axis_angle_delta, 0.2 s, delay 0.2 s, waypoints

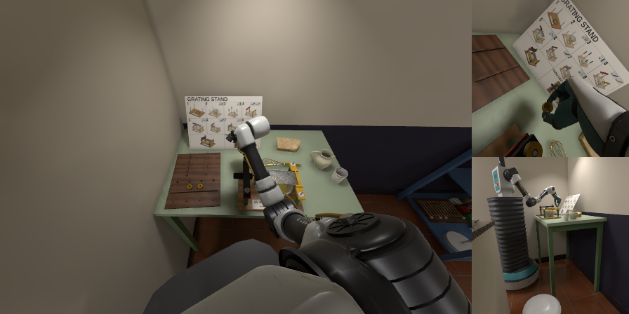R 541 -290 998, 1 0 -100, 100 -2 1, 10, tips 15 29 124, 15 63 125, 7 45 62, -10 43 56, -22 41 51. Base. Head -26 49. Camera 63 -37 1548, 59 -29 -75, -43 -90 0

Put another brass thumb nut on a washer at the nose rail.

position: -5.8 -4.7 3.4; rotation: 0.29 0.20 -0.94 2.0; gripper: 0.0; thumb: 0.2 0.9 -0.2; index: 0.2 -1.0 -0.3; middle: 0.0 -0.1 0.1; ring: -0.1 -0.2 0.1; little: 0.0 0.0 0.0
base: 0.0 0.0 0.0
head: 0.4 0.0
